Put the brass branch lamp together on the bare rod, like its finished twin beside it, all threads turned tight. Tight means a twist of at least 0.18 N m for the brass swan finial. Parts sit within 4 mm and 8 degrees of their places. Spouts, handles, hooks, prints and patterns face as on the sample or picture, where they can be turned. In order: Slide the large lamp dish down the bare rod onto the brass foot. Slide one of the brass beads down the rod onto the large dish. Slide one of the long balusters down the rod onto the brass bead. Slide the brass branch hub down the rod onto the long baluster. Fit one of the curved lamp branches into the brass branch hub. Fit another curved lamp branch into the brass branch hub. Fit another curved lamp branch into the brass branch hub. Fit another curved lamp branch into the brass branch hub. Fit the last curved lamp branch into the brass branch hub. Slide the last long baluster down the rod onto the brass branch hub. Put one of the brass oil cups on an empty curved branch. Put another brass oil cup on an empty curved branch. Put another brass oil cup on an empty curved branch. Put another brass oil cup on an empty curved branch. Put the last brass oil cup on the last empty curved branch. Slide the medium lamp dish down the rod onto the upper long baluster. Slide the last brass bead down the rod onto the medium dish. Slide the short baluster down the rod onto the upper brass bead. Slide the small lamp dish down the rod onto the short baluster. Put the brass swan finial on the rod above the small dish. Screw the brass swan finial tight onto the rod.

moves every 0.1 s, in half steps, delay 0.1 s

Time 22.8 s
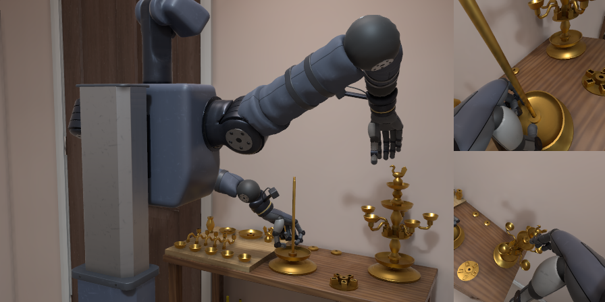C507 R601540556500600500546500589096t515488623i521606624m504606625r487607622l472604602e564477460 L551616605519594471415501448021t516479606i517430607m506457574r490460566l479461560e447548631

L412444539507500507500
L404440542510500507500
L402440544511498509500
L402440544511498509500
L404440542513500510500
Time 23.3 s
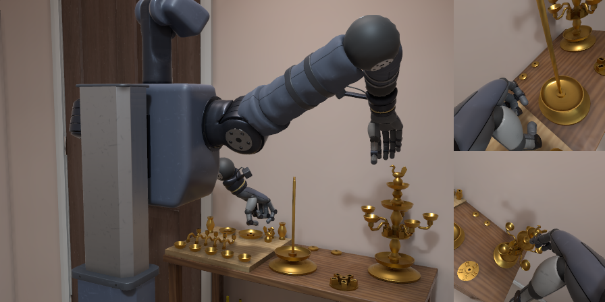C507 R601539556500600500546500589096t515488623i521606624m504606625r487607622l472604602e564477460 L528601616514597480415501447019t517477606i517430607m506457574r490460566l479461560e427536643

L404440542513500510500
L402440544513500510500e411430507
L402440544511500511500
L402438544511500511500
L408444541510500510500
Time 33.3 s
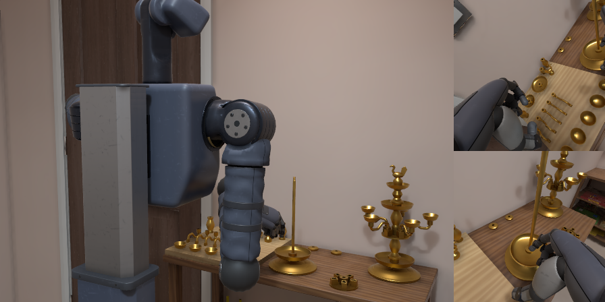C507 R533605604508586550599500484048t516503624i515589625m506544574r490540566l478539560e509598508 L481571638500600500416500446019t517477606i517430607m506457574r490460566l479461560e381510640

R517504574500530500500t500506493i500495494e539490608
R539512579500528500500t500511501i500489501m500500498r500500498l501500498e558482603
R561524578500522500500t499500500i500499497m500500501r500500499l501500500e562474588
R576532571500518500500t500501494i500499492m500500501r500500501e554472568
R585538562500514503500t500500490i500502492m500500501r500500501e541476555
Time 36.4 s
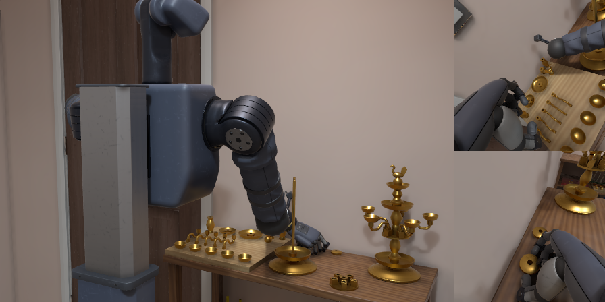C507 R577633645525587543586500449022t517521607i517572608m506544574r490540566l478539559e532581559 L481571638500600500416500446019t517477606i517430607m506457574r490460566l479461560e381510640

Rt500502500i501495500
Rt499498500i500499500
Rt499501499i500498499m500500499r500500499
Rt500505499i501495498m500500497r500500497l501500497
Rt500507499i501494498
Ri501494498m500500497r500500497
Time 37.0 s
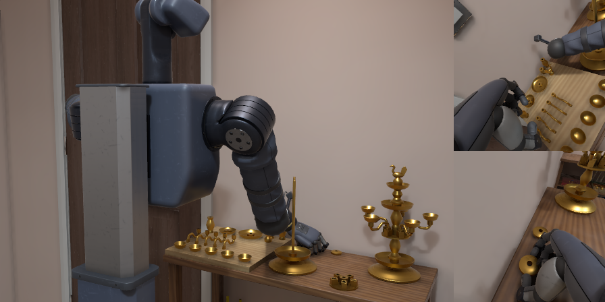C507 R577633645525587543586500449019t517522606i517569607m506544573r490540565l479539558e532581559 L481571638500600500416500446019t517477606i517430607m506457574r490460566l479461560e381510640

Rt500508498i501492497m500500497r500500497l501501498
Rm500500497l501501498
Ri501491498m500500497r500500497l500500498
Rm500500497l500500498
R501496499m500500497r500501497l500500498
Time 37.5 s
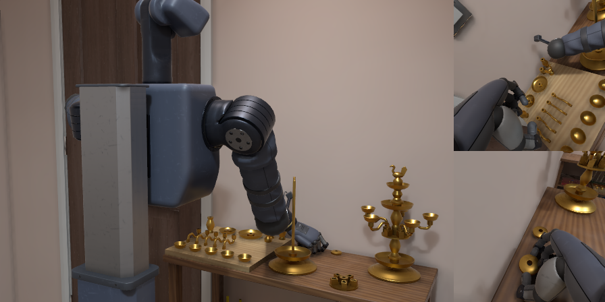C507 R577633645525587543586500449018t518523606i517568607m506544568r490540560l479540554e532581559 L481571638500600500416500446019t517477606i517430607m506457574r490460566l479461560e381510640

R499484499500498500500
R492462497500492500500t500506498i502492497m500500497r500501498l500501498
R479438493500482500500t500503499i501495498
R466416489501472499500m500501499r499501499e523522452
R458400486501464499500t500504498i501494497r499502499l500501500e545514449
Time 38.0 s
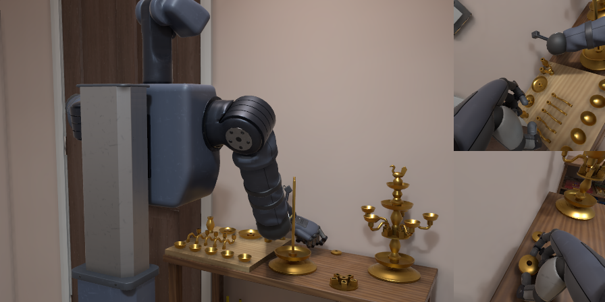C507 R575626645522587545589500455018t517523607i517568608m506544564r490541557l479541551e533584554 L481572638500600500416500446019t517477606i517430607m506457574r490460566l479461560e381510640

R453394484500456500500t500505498i501493497m500501500e557504455
R452394483500454500500i501492497e565490463
R452396480500452500500t500506497m500500499e562486469
R455398480500448500500t500507497i502491496e552484476
R460400477500444500500e548482477
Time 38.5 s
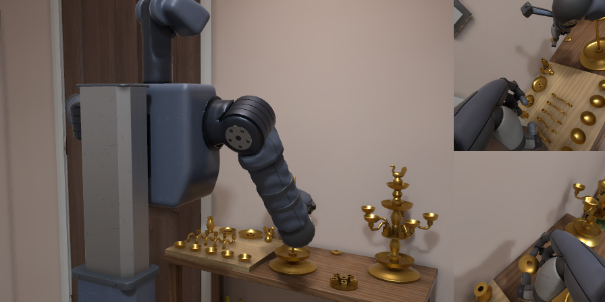C507 R562597640504586550600500493018t517523607i517568608m506545563r490543556l478542551e547584543 L481571638500600500416500446019t517477606i517430607m506457574r490460566l479461560e381510640

R469404472500442500500e552478476
R477412466500440500500i501491497l500500499e557474472
R483420460500440500500e558470468
R489426452500438500500
R494432446500436500500
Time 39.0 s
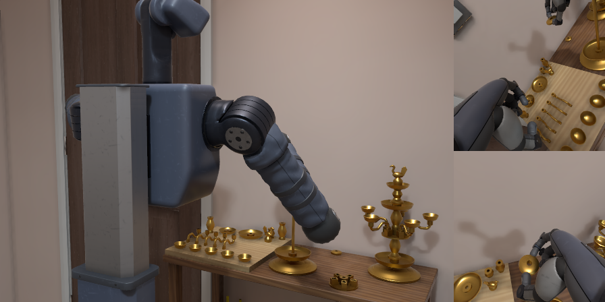C507 R552571630475587543586499551018t517523607i517568608m506545563r490543556l478542551e565576532 L481571638500600500416500446019t517477606i517430607m506457574r490460566l479461560e381510640

R502442439500436500500
R506450432499438501500
R510460431500442503500
R511472435501446501500
R511484449501458501500
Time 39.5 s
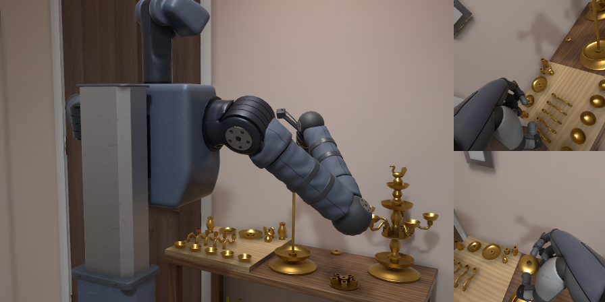C507 R551559614457587525549499587018t517523607i517568608m506545563r490543556l478542551e576569520 L481571638500600500416500446019t517477606i517430607m506457574r490460566l479461560e381510640

R509490466500472503500
R506494483499486501500
R503498494500494500500
hold
hold
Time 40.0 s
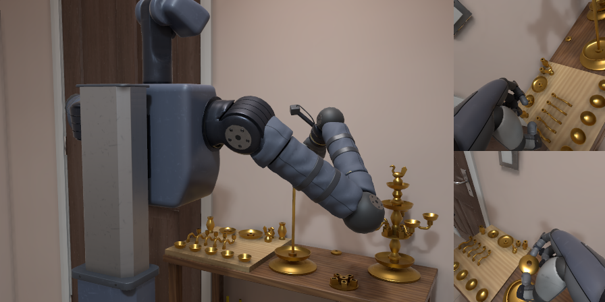C507 R553556605452587514526499596018t517523607i517568608m506545563r490543556l478542551e579566512 L481571638500600500416500446019t517477606i517430607m506457574r490460566l479461560e381510640

R501510499500502500500
R501520496
R501522496
R500520500
R500516500
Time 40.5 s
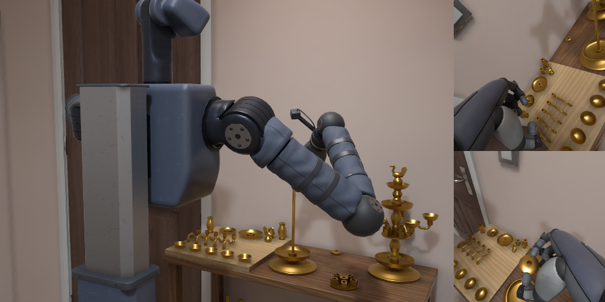C507 R553560604452586515527499596018t517523607i517568608m506545563r490543556l478542551e577567509 L481571638500600500416500446019t517477606i517430607m506457574r490460566l479461560e381510640

R500514500
hold
hold
hold
R499510499
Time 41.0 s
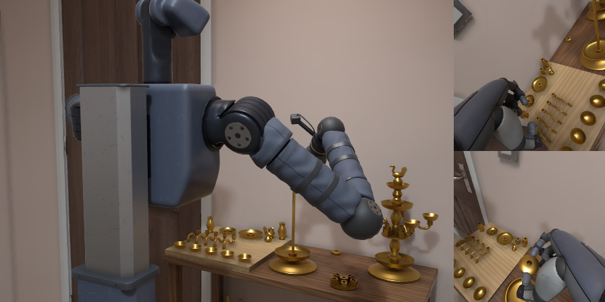C507 R553563604452586515527499596018t517523607i517568608m506545563r490543556l478542551e577568508 L481571638500600500416500446019t517477606i517430607m506457574r490460566l479461560e381510640

R499524499
R500540500
R500556500
R500578500
R500594500t499506498i501492497
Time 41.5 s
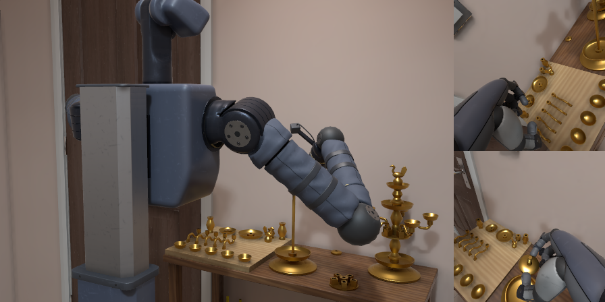C507 R553571604452586514527499596018t517523607i517568608m506545563r490543556l478542551e574571505 L481571638500600500416500446019t517477606i517430607m506457574r490460566l479461560e381510640

R500602500t500503498i501495498
R500604500m500500501l501500501
R500604500i501494498
R501602499t499504498
R501596499t499505498i501492497m500500499
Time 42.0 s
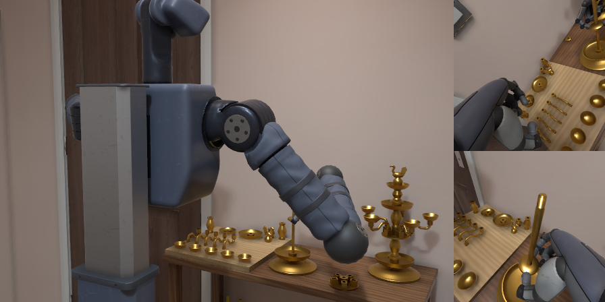C507 R553599605452586514527499596018t518523607i517569608m506545563r490543556l478542551e564578497 L481571638500600500416500446019t517477606i517430607m506457574r490460566l479461560e381510640

R500584500t499506498i501491497
R500560500t500507497e476516499
R500540500
R500526500i502491496
R500518500t499504498i501493497
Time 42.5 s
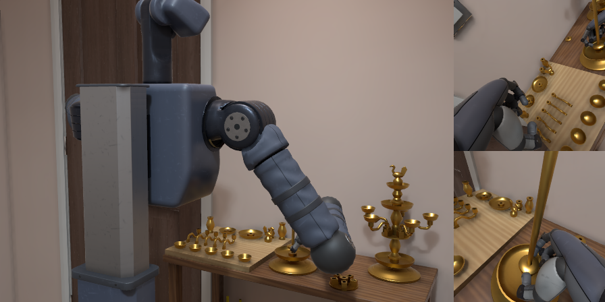C507 R553619604452586515527499596018t517524607i517568608m506545563r490543556l478542551e558583495 L481571638500600500416500446019t517477606i517430607m506457574r490460566l479461560e381510640

R500508500t499502499i501495498
Rm500500501
Rm500500502r500500501
Rl500499501
hold
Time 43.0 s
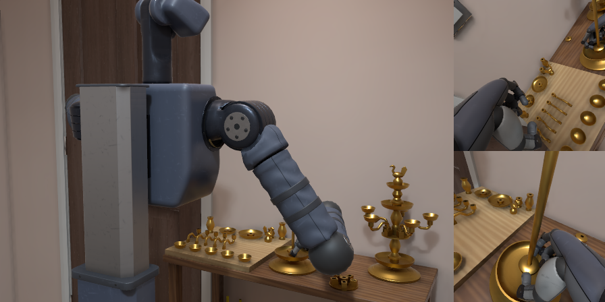C507 R553621604452586515527499596018t517524607i517569608m506545564r490543557l478542551e557583495 L481571638500600500416500446019t517477606i517430607m506457574r490460566l479461560e381510640

Lt501502504i500496506m500500504
Lt501511513i501485515m499495523
Lt501523517i503473516m499471544
Lt499529512i504474509m500448543
Lt499523503i506483501m501446524
Lt498512499i504493499m501466506
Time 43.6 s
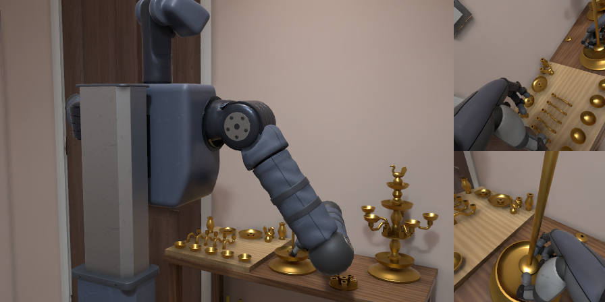C507 R553621604452586515527499596018t517523607i517569608m506545564r490543557l478541552e557583495 L481571638500600500416500446070t518500624i519401625m505429620r490460566l479461560e381510640

Lt498505499m501485500
hold
R500502500i500496499m500500501
Rt500501500i500498500m500500501 L500502503499498499500
Rt500499500i500501500m500500499 L501506507499496499500t500498501i500502501m500502500
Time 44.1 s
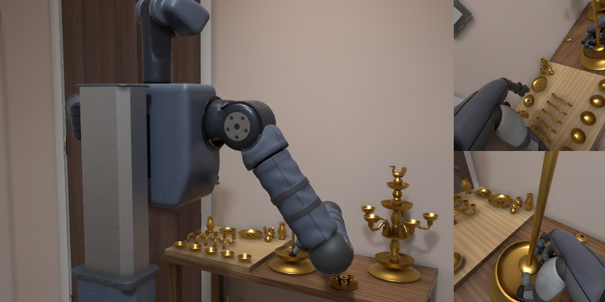C507 R553621604452586515527499596018t517523607i517569608m506545565r490543557l478541552e557583495 L481571638500600500416500446096t515512623i523394624m506394626r490460566l479461560e381510640

Rt500498500i500502500m500500499 L503514517497492497500
R500500500t499496500i500503500 L503520525496490499500t500496501i500503501m500503500
R500490500t499495500i500504500 L503524531494488497500m500501500
R501478499t499495500i499505500m500499504r500498503l500500502 L504526535494486494500t500492502i500505501m500504500r500500499l500500499
R509468492500502497500t499498499i499504499m500499507r500499503l501498503 L503528537494484494500t500496501i500504500r500500501l500499500
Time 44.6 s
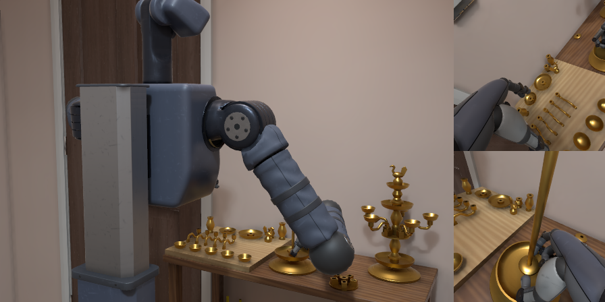C507 R553620604452586514527499596026t517518607i517574608m506545564r490543558l478541552e557583495 L482576644503600496421500439096t515508624i523398626m506397626r490460566l479461560e382512640

R517462480499502496500m500499507r500497504l501499505 L503528537494482494500t500497500i501503500m500504500r500500501l500499500
R534454460497502492500m500500505r500498504 L504528538494484494500i501503499m500504499l500500501
R550446445496504487500m500500503l500500504 L506528537494484494500i500503500m500504500e506512503
R560442432494506486500r500500502l500500502 L504528535496484493500i500504500m500505500r500500499e508508503
R565438427494508486500m500500501r500500502 L503528537496484493500t500497499i500505500m500505500e504516501
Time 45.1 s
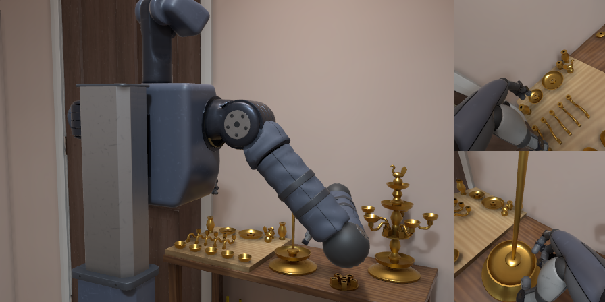C507 R563608594460590514530499595027t516518606i516577607m506543573r490539564l478539558e563576488 L483584655509599491431500427084t515503625i524405626m506404625r490460567l478461560e383517641

R569436425494508483500l501500501e524442436 L503528537494484494500m500505500e507520501
R571438427493506482500r500501501e516442442 L503528537494484494500t500496500i500504500m500505500
R569440428492506483500r500501501e510446448 L504528538496484493500t500495500i500504500m500505500
R574442429492508483500e503456455 L504528538496484493500t500495500i500504500m500505500
R577444429492508483500e494468463 L504528535496484493500t500496500i500504500m500504500
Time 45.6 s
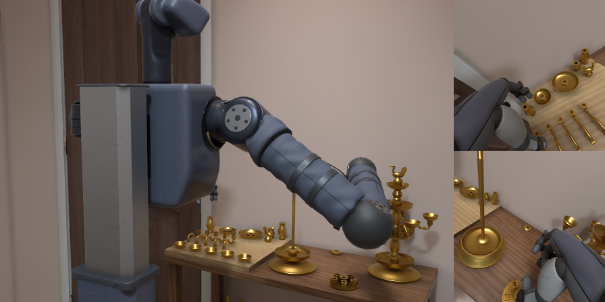C507 R582591574476596511537499593027t516518606i516577607m506543574r490540566l479539560e568561471 L484592665517598488443499418070t515497624i524412626m506412625r490460566l478461560e385521641

R579446429490506482500 L503528537497484492500t500496500i500504500m500505500
R582448429490508482500 L503528537497484492500t500495500i500504500
R582452429490508482500 L504530535496484493500i500505500m500505500
R575458437490506484500 L504528535499482493500t500496500i500504500
R564464445492506486500 L503528537499482493500t500496500i500505500m500505500
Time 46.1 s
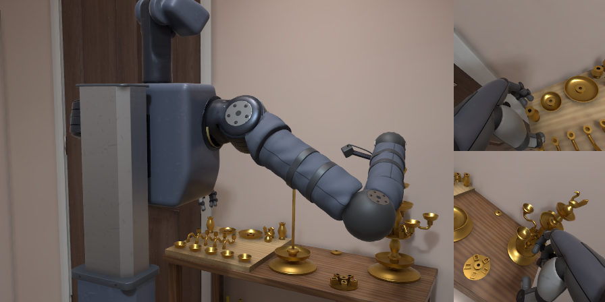C507 R604577555493600504543499590027t516518606i516577607m506543574r490540566l479539560e566554463 L486600675525596487457499410057t515491624i524419626m506419625r490460566l478461560e388527642

R545474460494506489500 L501526533497486494500t500496500m500503500
R528486475496504493500 L501522527497488494500t500496500m500503500
R514492489 L503514520500490494500t500496500i500501500m500501500
L501510513t500496500i500503500m500502500l501500499
L500504506499498499500t500498500i500501500m501500500
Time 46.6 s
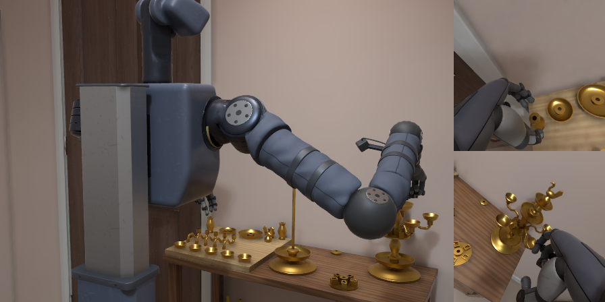C507 R614571547500600500546500589027t516518606i516577607m506543574r490540566l479539560e566553462 L487606682532594489468500405047t515485624i524423626m506423625r490460566l478461560e391532642

Lm500499500
Li500499500m500499500
hold
L500502500
L500514500503500500500
L500528500
L500544500
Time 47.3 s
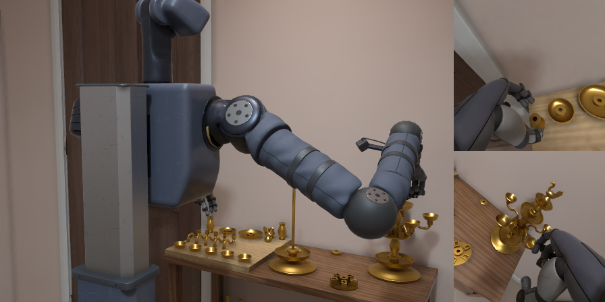C507 R614571547500600500546500589027t516518606i516577607m506543574r490540566l479539560e566553462 L487607683532594489468500405045t515483624i524424626m506423625r490460566l479461559e391533641

L500554500
L499548499
L500530500
L500514500
hold
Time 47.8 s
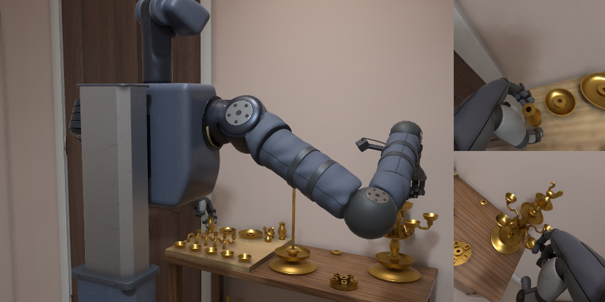C507 R614571547500600500546500589027t516518606i516577607m506543574r490540566l479539560e566553462 L487619683532594489468500405045t515483624i524424626m506423625r490460566l479461559e394540640

hold
Lt500496500i500504500m500503500
Lt500495500i500506500m500505500
Lt500495500m500505500
Lt500496500i500506500m500505500
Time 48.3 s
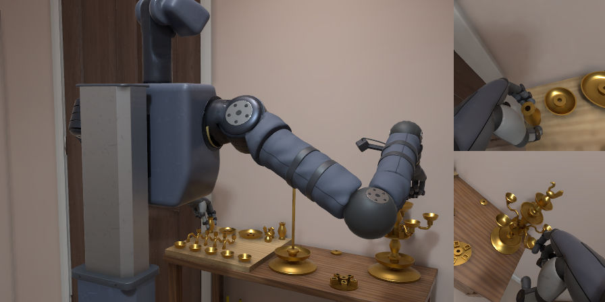C507 R614571547500600500546500589027t516518606i516577607m506543574r490540566l479539560e566553462 L487620683532594490468501405037t515480625i524428626m506427625r490460566l479461559e394540640

Lt499496500i500506500m500505500
Lt499496500i500506500m500505500
Lt500495500i500501500m500505500
Lt500500499m500505500
Lm500502500
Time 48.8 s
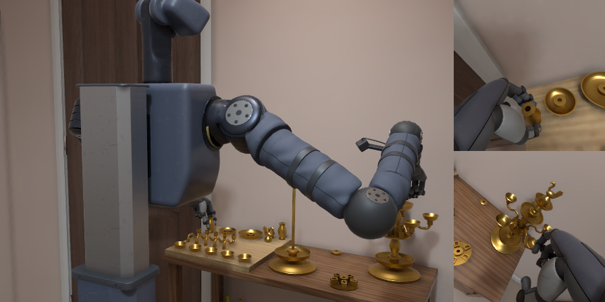C507 R614571547500600500546500589027t516518606i516577607m506543574r490540566l479539560e566553462 L487619683532594490468501405027t515476625i524433626m506434626r490460566l479461559e394540640

Lt500493499i499506499m500502499
Lt501486498i499508498m500503498r500500497l500500498
hold
Lm500504498r500500497l501500497
Lm500505498r500500497
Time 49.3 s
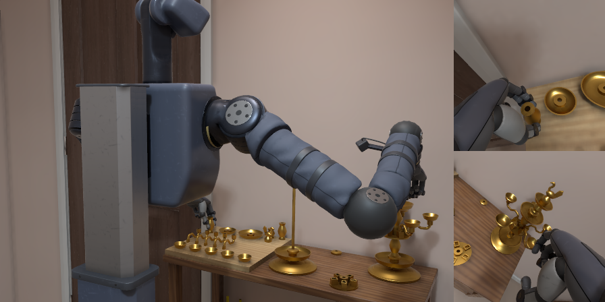C507 R614571547500600500546500589027t516518606i516577607m506543574r490540566l479539560e566553462 L487620683532594490468501405025t515474624i524434626m506435625r490460563l479461557e394540640

Ll501500498
Li499507498r500500497l500500498
Lt501488497l500500498
L500498500r500499497l500500498
L500490500t502487497l500499498
L503480497
L513468484500502500500i499508498m499506498r499499499l500499499
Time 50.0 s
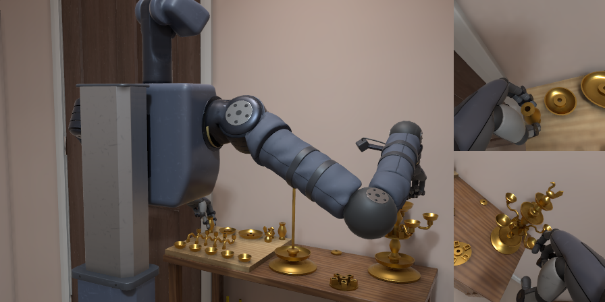C507 R614571547500600500546500589027t516518606i516577607m506543574r490540566l479539560e566553462 L487619683532594490468500405025t515474624i524435626m507435625r490460558l479460553e394540640

L524460470t502486497l500499499
L541450451500504500500t502485496r500499499
L557442435500506500500r500499499l500499499e523478511
L564436425500506500500r500499499
L565434424500506500500i498509498r500498499
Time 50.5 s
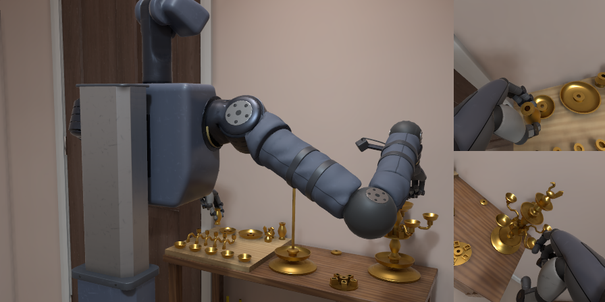C507 R614571547500600500546500589027t516518606i516577607m506543574r490540566l479539560e566553462 L496607672532594489465501406024t515473624i524435626m506435625r490458557l478459551e396536642

L562430424499508501500
L562428424499508501500
L561424425500506500500
L560424427500506500500
L558422428499508499500
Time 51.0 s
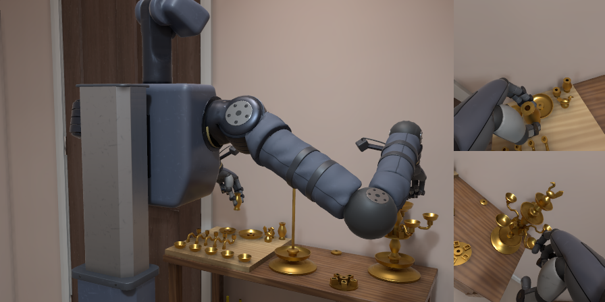C507 R614571547500600500546500589027t516518606i516577607m506543574r490540566l479539560e567553462 L513588651531594487460500408024t515473624i524435626m506435625r490457556l478458551e408530645

L557420429499508499500
R499500499 L557420429500506500500
L557420429500506500500
L560422429500508500500
L562424429499508501500
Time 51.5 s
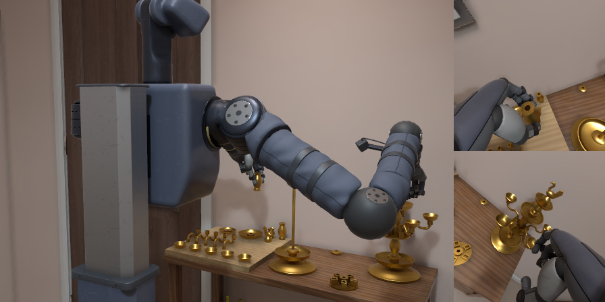C507 R614572547500600500546500589027t516518606i516577607m506543574r490540566l479539560e566553462 L529567632530594485454500411024t515473624i524435626m506435625r490457556l478458551e426521645

L565432427499508501500
L568438424499510499500
L565454429499508499500
L558468439500506500500t501486496i499509497
L541480456501506499500
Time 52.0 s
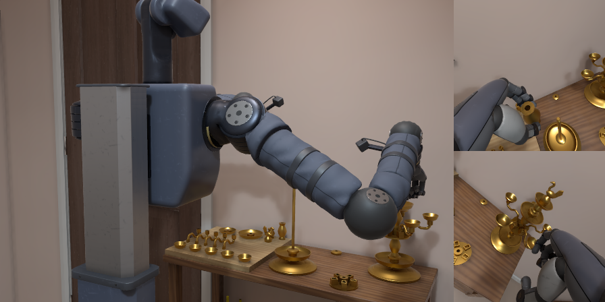C507 R614572547500600500546500589027t516518606i516577607m506543574r490540566l479539560e566553462 L547550612528594481447499415024t515473624i524435626m506435625r490457556l478458551e448511638

L524490473500504497500
L511496489499502499500
L503496497
hold
hold
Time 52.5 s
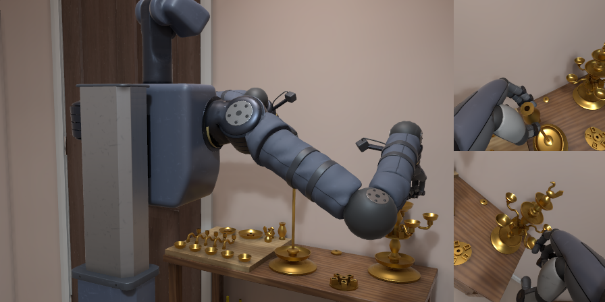C507 R614572547500600500546500589027t516518606i516577607m506543574r490540566l479539560e566553462 L554547605528594480444499417024t515474624i524435625m506435625r490457556l478458551e456509634

L497510500503500497500
L496522499
L497524500501500499500
L499520501
L500516500
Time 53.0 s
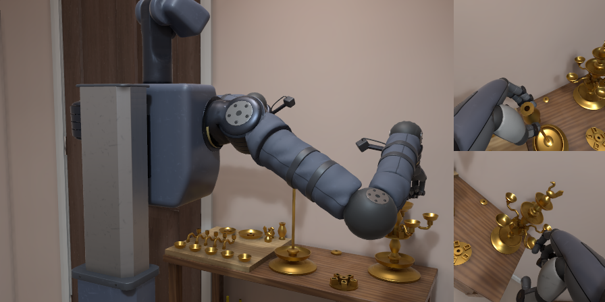C507 R614572547500600500546500589027t516518606i516577607m506543574r490540566l479539560e566553462 L553551604529594482444501417024t514474624i524435625m506435625r490457556l478458551e455511634

L500512500
L499506499
hold
L497498500501498501500
hold
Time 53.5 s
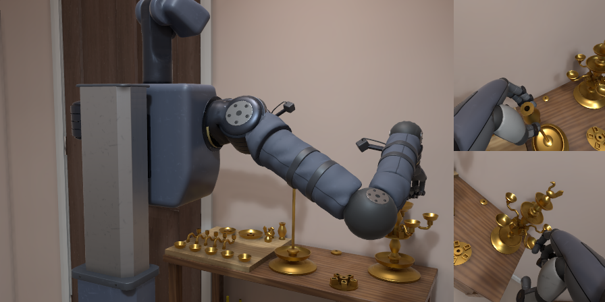C507 R614572547500600500546500589027t516518606i516577607m506543574r490540566l479539560e566553462 L554554604530594482444501417024t514474624i524435625m506435625r490457556l478458551e455512634

L500498500
L500500500
L500508500
L500520500
L499536499
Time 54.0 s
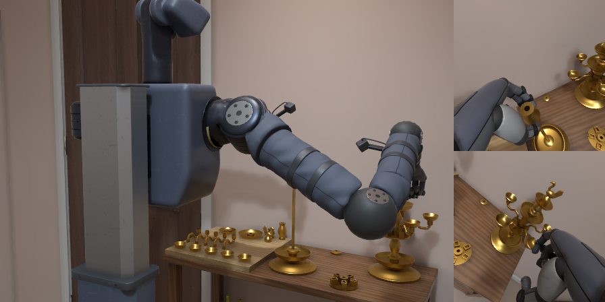C507 R614572547500600500546500589027t516518606i516577607m506543574r490540566l479539560e566553462 L554555605529594483445501416024t514474624i524435625m506435625r490457556l478458551e456512634

L497552500
L499572501
L500588500
L500596500
L499598501
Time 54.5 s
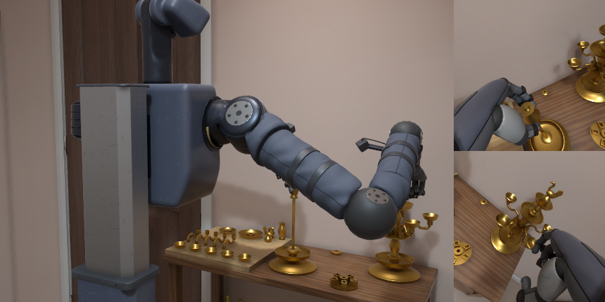C507 R614572547500600500546500589027t516518606i516577607m506543574r490540566l479539560e566553462 L553572604529594483445501416024t514474624i524435625m506435625r490457556l478458551e456521634

L497600500
L500600500e494576486
L500590500e490582482
L497576500e493566482
L497552500e490552484
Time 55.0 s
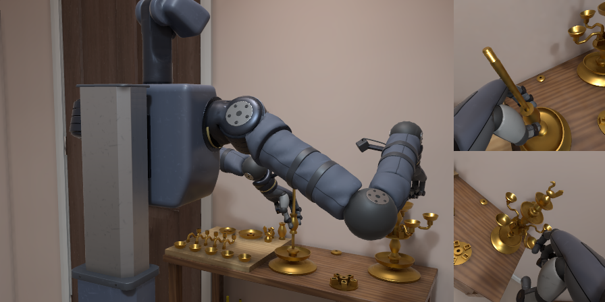C507 R614572547500600500546500589027t516518606i516577607m506543574r490540566l479539560e566553462 L554599604529594482445501416024t515474624i524435625m506435625r490457556l478458551e455540630

L500536500e489544486
L499524501e493528490
L500516500
L500508500
hold
